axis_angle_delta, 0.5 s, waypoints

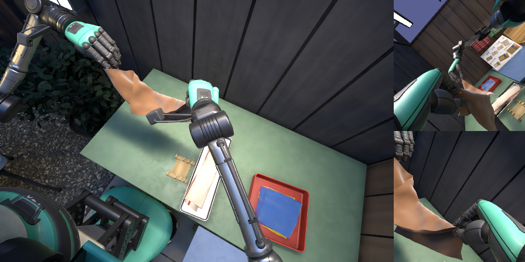R 507 -176 1125, 21 25 -94, 88 38 30, 0, tips 16 42 125, 24 50 126, 3 48 126, -12 47 122, -27 49 109. L 483 73 1158, 2 -63 -78, 19 77 -61, 0, tips 13 -43 124, 20 -52 126, 4 -49 126, -12 -47 122, -27 -49 109. Base. Camera 238 -305 1560, 41 15 -90, 45 -89 5

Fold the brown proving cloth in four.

right position: -0.3 0.7 -2.3; rotation: 0.47 0.68 0.56 1.6; thumb: 0.1 2.3 -1.0; index: -0.5 -1.5 -0.6; middle: 0.1 -0.7 -0.3; little: 0.0 0.0 0.0
left position: -0.4 0.0 2.7; rotation: 0.43 -0.88 -0.21 16.4; gripper: 0.0; thumb: 0.5 -2.0 -0.9; index: -0.1 1.4 -0.5; middle: 0.1 0.8 -0.4; ring: 0.0 0.0 0.0; little: 0.0 -0.1 0.0
base: 0.0 0.0 0.0
